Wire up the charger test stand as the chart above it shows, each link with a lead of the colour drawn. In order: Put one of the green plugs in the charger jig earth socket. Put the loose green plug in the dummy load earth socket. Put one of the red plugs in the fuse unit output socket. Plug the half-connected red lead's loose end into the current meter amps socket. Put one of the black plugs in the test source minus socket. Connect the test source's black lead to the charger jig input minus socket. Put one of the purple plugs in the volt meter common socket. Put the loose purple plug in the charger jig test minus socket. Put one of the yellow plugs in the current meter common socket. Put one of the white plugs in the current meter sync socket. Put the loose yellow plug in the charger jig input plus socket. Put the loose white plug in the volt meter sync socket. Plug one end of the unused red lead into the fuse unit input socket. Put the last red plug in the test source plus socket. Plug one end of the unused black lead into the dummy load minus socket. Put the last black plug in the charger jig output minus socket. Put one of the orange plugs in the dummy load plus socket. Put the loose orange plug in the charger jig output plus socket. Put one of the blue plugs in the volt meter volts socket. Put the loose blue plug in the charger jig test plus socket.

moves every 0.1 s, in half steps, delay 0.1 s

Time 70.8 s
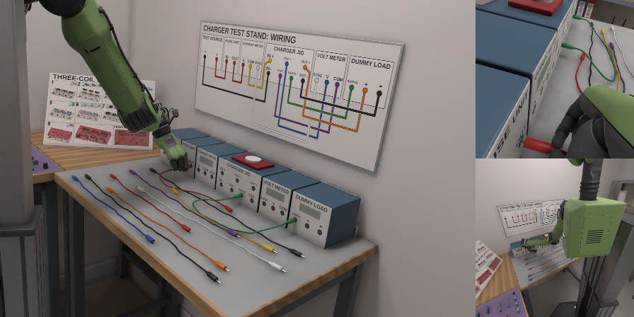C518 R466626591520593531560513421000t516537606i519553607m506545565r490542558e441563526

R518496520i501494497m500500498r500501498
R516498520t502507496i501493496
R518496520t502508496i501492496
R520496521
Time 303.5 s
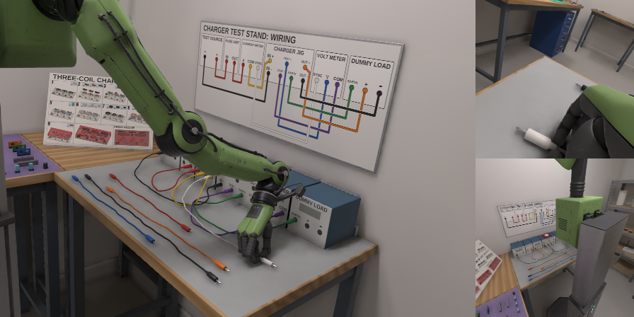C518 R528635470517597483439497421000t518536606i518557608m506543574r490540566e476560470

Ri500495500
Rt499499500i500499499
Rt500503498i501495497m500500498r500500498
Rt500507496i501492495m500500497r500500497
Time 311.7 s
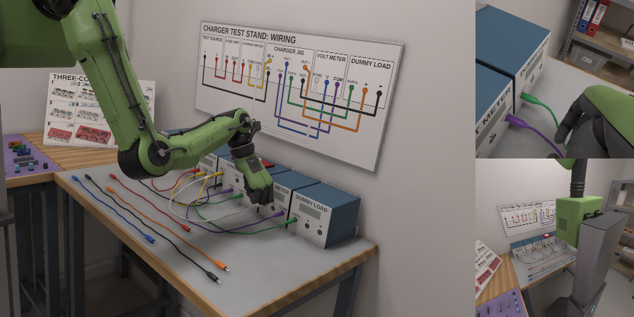C518 R525609504502595531572520433006t518532606i518562608m507543574r490540566e461568445

R486464430471448484500
R484464441470448486500
R482464449470448486500
R480466457470448488500
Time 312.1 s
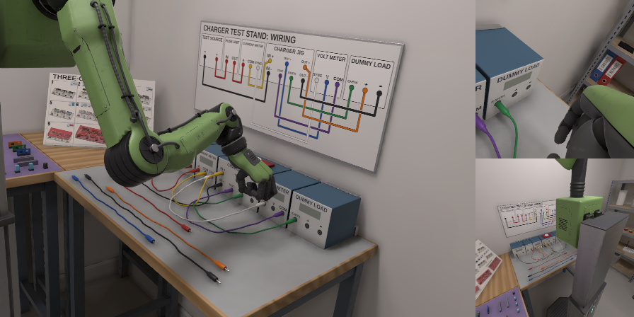C518 R522602490505599512593499462006t518532606i518562608m507543574r490540566e461559425

R479468461469450490500
R479470465467450491500
R478474469467450493500
R479476473466452495500
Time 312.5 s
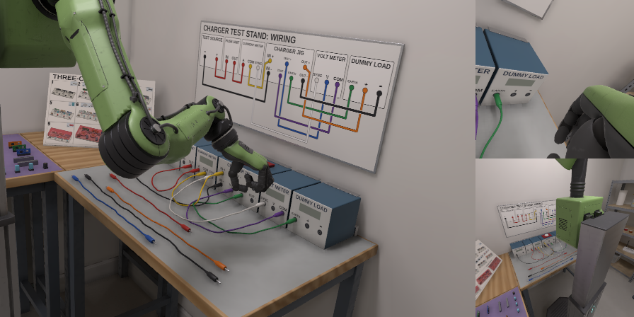C518 R518595481512599492599488499006t518532606i518562608m507543574r490540566e465547412

R481478476468454495500
R481482482472460496500
R484488487476466497500
R489494494486480499500
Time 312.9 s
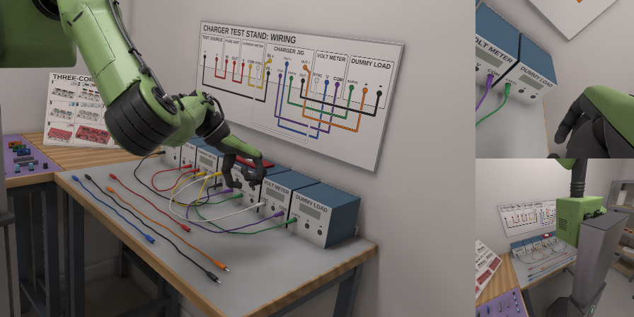C518 R515591476520595477594488532006t518532606i518562608m507543574r490540566e470535405

R495498497
hold
hold
B499500499
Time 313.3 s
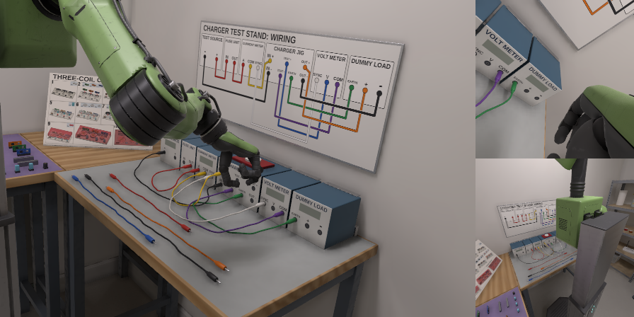C518 R514590475522594474592489539006t518532606i518562608m507543574r490540566e471533405

B491500490
B477501474
B460502456
R492496488 B449502445
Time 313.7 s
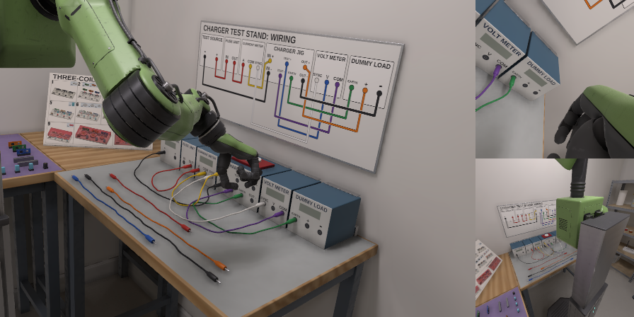C518 R511591465520594472594490534006t518532606i518562608m507543574r490540566e460534393

B443503440
R495496495 B446503441
B453502449
B468501467
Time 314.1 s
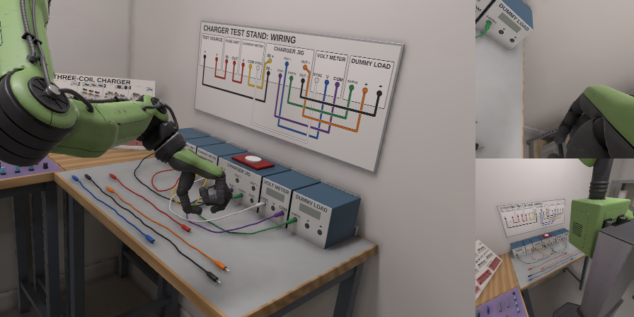C518 R490590426516594470598489518006t518532606i518562608m507543574r490540566e430533365

R506502509 B485500484
R508502510 B497500502
B501500519
R505502505 B501500534
